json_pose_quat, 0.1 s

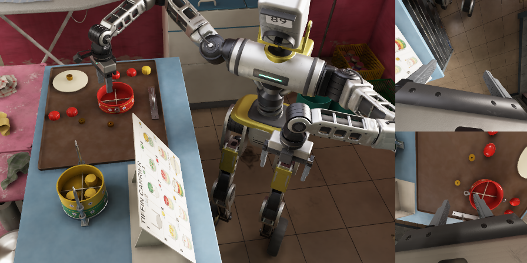R 227 -577 202, 5 -3 -100, -49 -87 0, 56. L 379 137 265, 0 0 -100, 0 100 0, 110. Base. Camera 1158 188 1189, -63 -26 -73, -41 91 3
{"right": {"position": [0.227, -0.577, 0.202], "rotation": [0.007, 0.967, -0.254, 0.030], "gripper": 0.056}, "left": {"position": [0.379, 0.137, 0.265], "rotation": [0.000, -0.001, 1.000, -0.001], "gripper": 0.110}, "base": [0.000, 0.000, 0.000]}

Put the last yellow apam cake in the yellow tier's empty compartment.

{"right": {"position": [0.173, -0.581, 0.183], "rotation": [-0.003, 0.960, -0.279, -0.006]}}
